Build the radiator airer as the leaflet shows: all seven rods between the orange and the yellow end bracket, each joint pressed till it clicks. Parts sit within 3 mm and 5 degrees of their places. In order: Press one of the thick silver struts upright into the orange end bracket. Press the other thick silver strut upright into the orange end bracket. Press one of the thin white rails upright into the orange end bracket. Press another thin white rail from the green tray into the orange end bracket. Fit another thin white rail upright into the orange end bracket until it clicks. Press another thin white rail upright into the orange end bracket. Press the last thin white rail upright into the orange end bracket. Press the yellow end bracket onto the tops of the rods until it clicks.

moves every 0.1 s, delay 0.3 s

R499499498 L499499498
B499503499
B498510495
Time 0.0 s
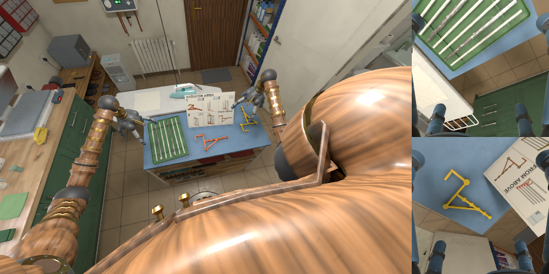C561 R577696419486598510487488598195t500390679i609500679m500609679r391500679e600655311 L394692369506599514540510409195t500610679i610500679m500390679r390500679e375644258

B496519490
B494529485
B492538481
B490546477
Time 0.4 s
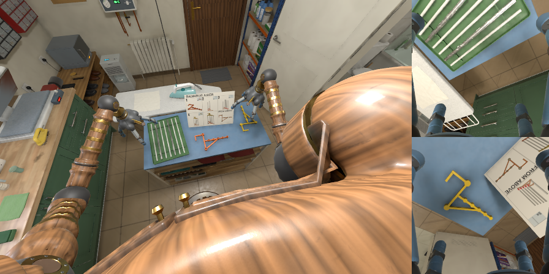C561 R576696418485598510487488598195t500390679i609500679m500609679r391500679e598655310 L393692368505599514540510409195t500610679i610500679m500390679r390500679e373644256

B489553474
B488558471
B488562469
B488564467
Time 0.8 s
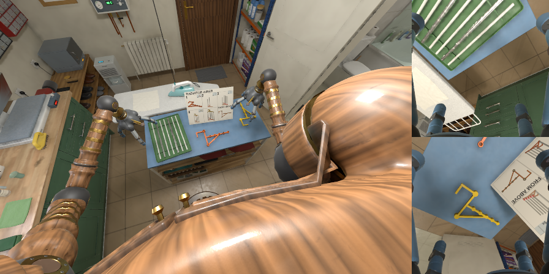C561 R576696418486598510487488598195t500390679i609500679m500609679r391500679e599655311 L393692368506599514540510409195t500610679i610500679m500390679r390500679e374644257

B487565467
L500500499 B487565467
B488563468
B488560470
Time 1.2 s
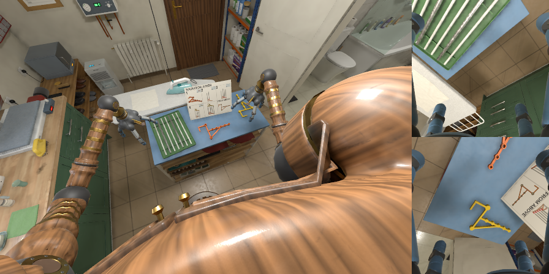C561 R577696419486598510487488598195t500390679i609500679m500609679r391500679e600655311 L394692369506599514540510409195t500610679i610500679m500390679r390500679e374644258

B489555472
B490549475
B491542479
B492534483
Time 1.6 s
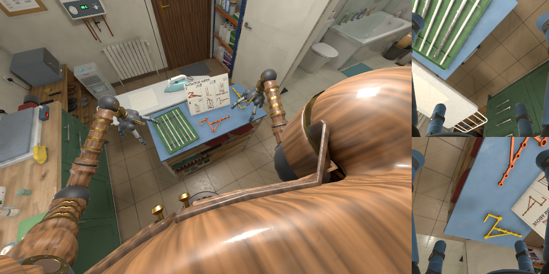C561 R577696419486598510487488598195t500390679i609500679m500609679r391500679e601655312 L394692369506599514540510409195t500610679i610500679m500390679r390500679e375644259

B495525487
B497516492
hold
hold
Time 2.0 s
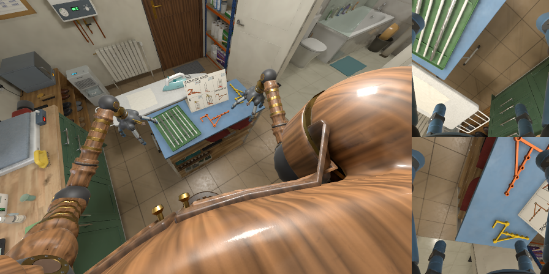C561 R577695419486598511487487598195t500390679i609500679m500609679r391500679e601655312 L394692370506599514540510409195t500610679i610500679m500390679r390500679e376644259

hold
hold
hold
hold
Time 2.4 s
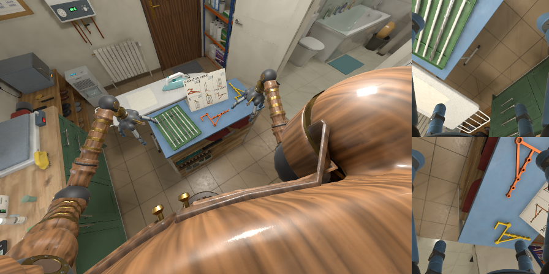C561 R577696419486598510487488598195t500390679i609500679m500609679r391500679e600655311 L394692369506599514540510409195t500610679i610500679m500390679r390500679e375644258

hold
hold
hold
hold
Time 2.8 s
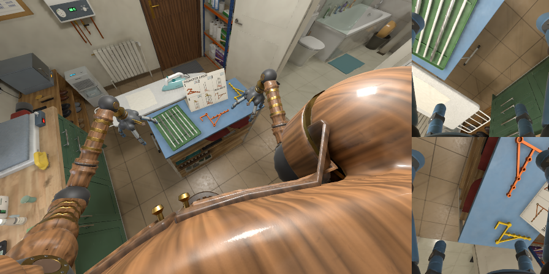C561 R577696419486598510487488598195t500390679i609500679m500609679r391500679e600655311 L394692369506599514540510409195t500610679i610500679m500390679r390500679e375644258

hold
R500501498 L500502498
R499505498e500506503 L499506498e500506502
R498510498e500512503 L499511498e499512503
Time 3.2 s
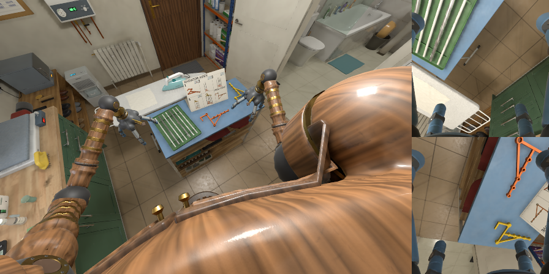C561 R577696419486598510487488598195t500390679i609500679m500609679r391500679e600655311 L394692369506599514540510409195t500610679i610500679m500390679r390500679e375644258

R499515498e500516503 L499516498e499516503
R500519499e500518503 L499519499e500518502
R500524499e499520502 L499524499e501521502
R499525498e498521501 L500526498e502521501
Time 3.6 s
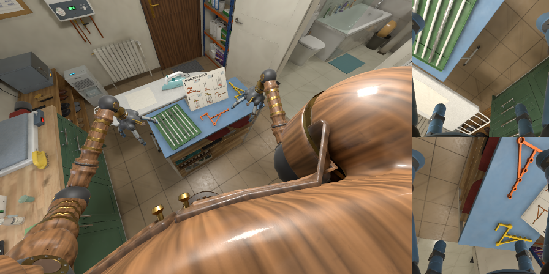C561 R577696419486598510487488598195t500390679i609500679m500609679r391500679e600655311 L394693369506599514540510409195t500610679i610500679m500390679r390500679e375644258

R499520498e499519502 L500521498e500519502
R499517498e501518503 L499517498e499518503
R500517498e501518503 L499518498e500519503
R500519499e500519503 L500520498e500519502
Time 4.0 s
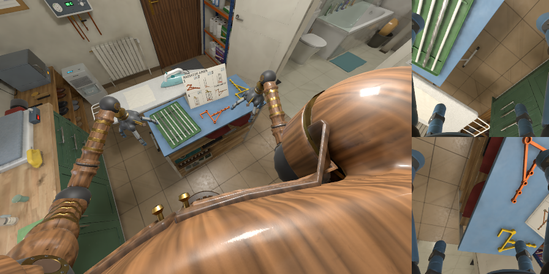C561 R577698419486598510487488598195t500390679i609500679m500609679r391500679e599655311 L394694369506599514540510409195t500610679i610500679m500390679r390500679e375645257

R499520499e499519503 L500521499e500519503
R499519499e500519503 L499519499e500519503
R499519498e500519503 L499519498e500519502
R500518498e500519503 L500519498e500519502
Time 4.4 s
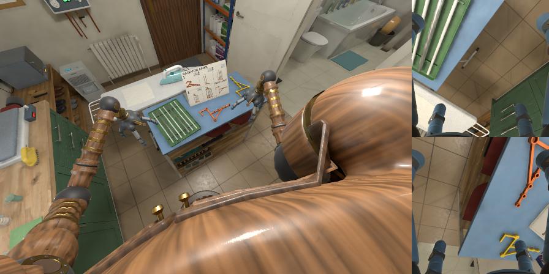C561 R577698419486598510487488598195t500390679i609500679m500609679r391500679e599655311 L394694369506599514540510409195t500610679i610500679m500390679r390500679e375645257

R500518498e500519503 L500520498e500519503
R499517499e501519503 L500518499e499519503
R499520499e500520503 L499520499e500520503
R500521498e500520502 L499521498e500520502
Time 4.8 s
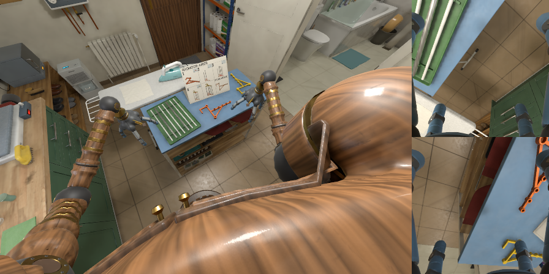C561 R577698419486598510487488598195t500390679i609500679m500609679r391500679e599655311 L394694369506599514540510409195t500610679i610500679m500390679r390500679e375645257

R500520498e500519502 L500521498e500519502
R499518499e500518503 L500519499e500518502
R499517499e500518503 L499518499e500518503
R500517498e500519503 L499518498e499518503
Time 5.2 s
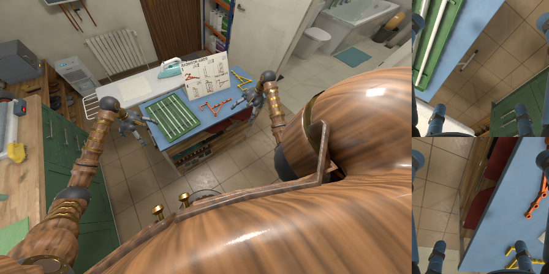C561 R577698419486598510487488598195t500390679i609500679m500609679r391500679e600654311 L394694369506599514540510409195t500610679i610500679m500390679r390500679e375644257

R500519498e500520502 L500519498e500519502
R499520499e500519502 L500520499e500520502
R499518499e500519503 L499518499e500519503
R500514499e501518504 L499515498e498518503
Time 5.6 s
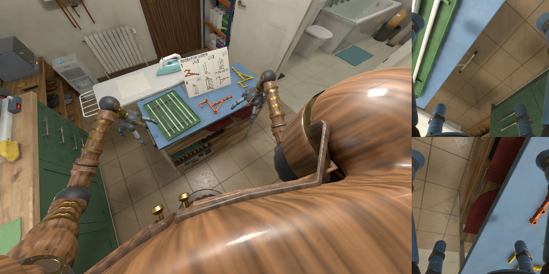C561 R577698419486598510487488598195t500390679i609500679m500609679r391500679e599654311 L394694369506599514540510409195t500610679i610500679m500390679r390500679e375643258

R500509498e502514504 L500510498e498514503
R499504498e501507503 L500505499e499507503
hold
hold
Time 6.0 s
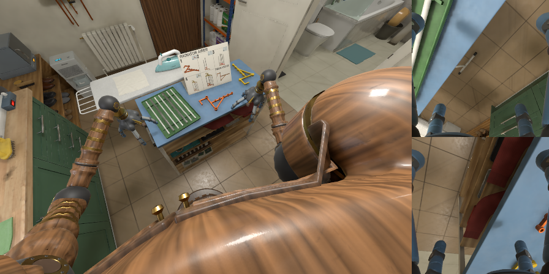C561 R577696419486598510487488598195t500390679i609500679m500609679r391500679e600655311 L394692369506599514540510409195t500610679i610500679m500390679r390500679e375644258

hold
R500500499i505500498r495500498
Ri517500492r483500492
Ri520500490r480500490 L499500498
Ri524500486r476500486
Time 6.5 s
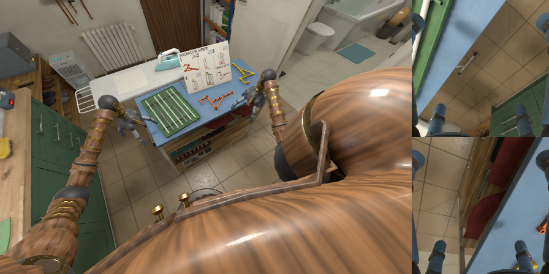C561 R577696419486598510487488598195t500390679i610500679m500609679r390500679e600655312 L394692369506599514540510409195t500610679i610500679m500390679r390500679e375644258

Ri518500488r482500488
Ri512500491r488500491
Ri508500494r492500494
hold
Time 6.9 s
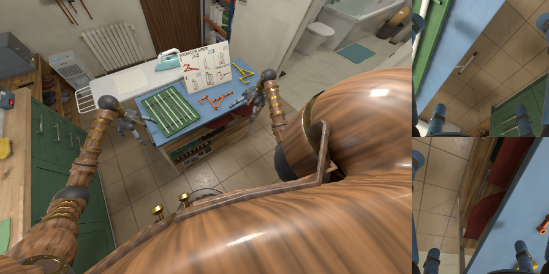C561 R577696419486598510487488598195t500390679i634500666m500609679r366500666e600655312 L394692369506599514540510409195t500610679i610500679m500390679r390500679e375644258

R498499498t500502500i504500497m500498500r496500497 L500500497
R489499499503503501500t500508500m500492500 L498498487504500502500
R477498501505506503500t500512500m500488500 L496496475508500505500
R468496503506507504500t500511500m500489500 L496495467510500506500
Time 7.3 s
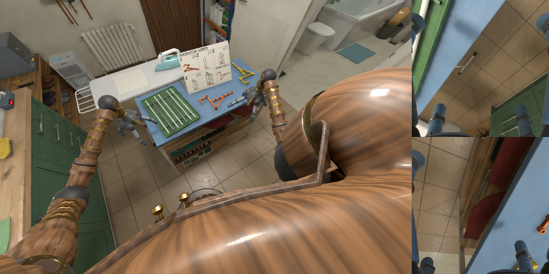C561 R577696419486598510487488598195t500391679i645500658m500609679r355500658e600655312 L394692369506599514540510409195t500610679i610500679m500390679r390500679e375644258

R464495504505507503500t500508500m500489500 L496496465511500506500
R462495506505508502500t500505500m500489500 L496497468510499507500
R457495507504509502500t500505500m500489500e484504505 L497497475508499506500e523520464
R452494508503509502500t500506500m500489500e485502509 L498498483506500505500
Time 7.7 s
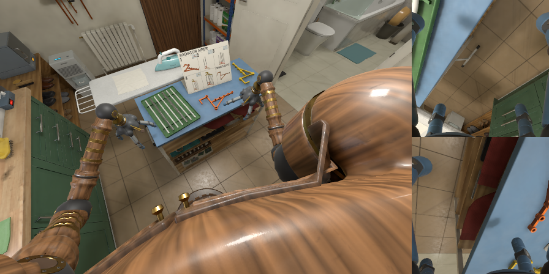C561 R564695421483597519498480598170t500405679i646500658m500594679r354500658e593659310 L392690357498596528538527412195t500610679i610500679m500390679r390500679e380654238

R450495508503509502500t500507500m500489500e484501512 L499499491503500503500
R449494507502508502500t500508500m500489500
R449494506501508502500t500508500m500489500
R450495505501509501500t500508500m500489500 L500500499
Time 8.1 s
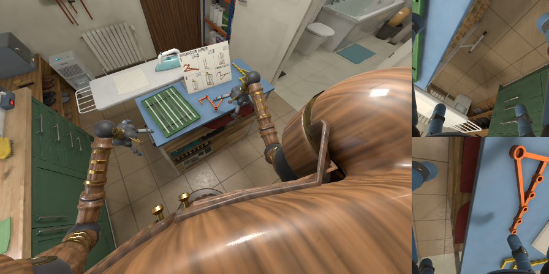C561 R546693425483595525510476597151t500411679i646500658m500582679r354500658e586661313 L391689350491592538536539415195t500610679i610500679m500390679r390500679e387661226

R450496504500509501500t500508500m500488500
R450497503500509501500t500508500m500488500e482492523
R450498503499509501500t500508500m500488500e482490524
R449499502499508501500t500509500m500487500e478489525
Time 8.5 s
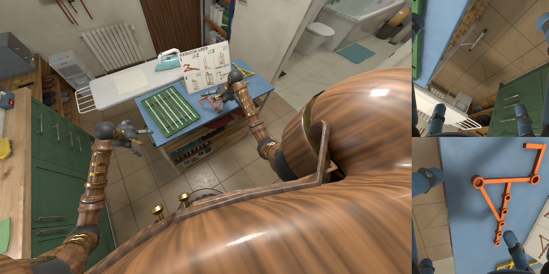C561 R524691428485595528524476594127t500422679i646500658m500569679r354500658e577659321 L391689350490592537536538415195t500610679i610500679m500390679r390500679e387661226

R449499502498508500500t500511500m500487500
R449501501497509500500t500512500m500487500
R449501501497509500500t500512500m500487500
R450502500497509500500t500513499m500487499
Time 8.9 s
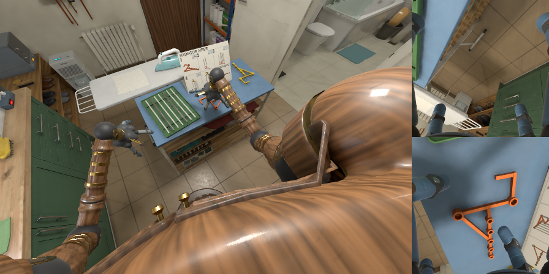C561 R502691430488595527537478590101t500433679i646500658m500554679r354500658e568655332 L391689350490592537536538415195t500610679i610500679m500390679r390500679e387661226

R450503500496509500500t500513499m500487499e466482525
R450503501496510500500t500513500m500487500e464479525
R450503502496510501500t500512500m500488500e459477523
R450505502495510501500t500512500m500488500e455474520
